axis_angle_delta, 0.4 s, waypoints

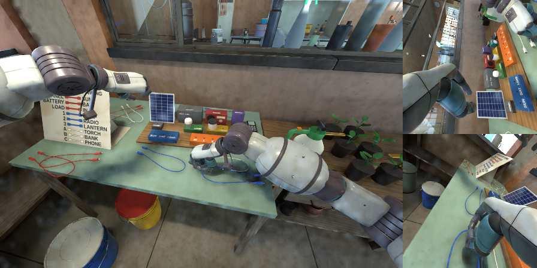R 616 63 25, 1 3 -100, 28 96 3, 0, tips 24 49 134, 28 65 136, 8 54 90. L 727 329 307, 66 30 -68, -52 85 -13, 11, tips 21 -36 153, 23 -80 155, 9 -55 93. Base. Camera 233 12 573, 75 10 -66, 14 -99 0

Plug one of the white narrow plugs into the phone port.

right position: 0.0 0.0 1.4; rotation: -0.24 0.95 0.18 0.1; thumb: 0.1 0.5 -0.3; index: 0.1 -0.5 -0.3; middle: 0.0 0.0 -0.6
left position: 0.0 0.0 -0.1; thumb: 0.0 0.0 0.0; index: 0.0 -0.1 0.0; middle: 0.0 0.0 0.1
base: 0.0 0.0 0.0
